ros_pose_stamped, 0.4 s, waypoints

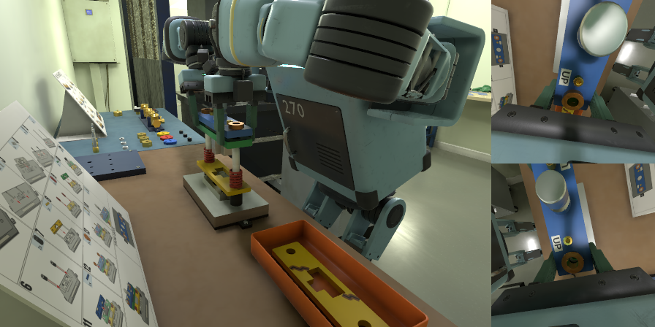R 345 -78 1066, 0 33 -94, 100 -1 0, 56. L 348 84 1064, 0 2 -100, -100 1 0, 56. Base. Camera 598 614 1226, -43 -83 -35, -89 45 1
right_pose: {position: {x: 0.3455, y: -0.0781, z: 1.0665}, orientation: {x: -0.702, y: -0.692, z: -0.119, w: 0.118}}
right_gripper: {position: 0.0560}
left_pose: {position: {x: 0.3476, y: 0.0840, z: 1.0640}, orientation: {x: -0.703, y: 0.711, z: 0.006, w: 0.005}}
left_gripper: {position: 0.0560}
base: {forward: 0.0000, left: 0.0000, turn_left: 0.000}

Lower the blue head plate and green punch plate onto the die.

right_pose: {position: {x: 0.3455, y: -0.0781, z: 1.0515}, orientation: {x: -0.698, y: -0.695, z: -0.122, w: 0.119}}
right_gripper: {position: 0.0459}
left_pose: {position: {x: 0.3476, y: 0.0840, z: 1.0490}, orientation: {x: -0.702, y: 0.712, z: 0.007, w: 0.005}}
left_gripper: {position: 0.0460}
base: {forward: 0.0001, left: 0.0002, turn_left: 0.000}
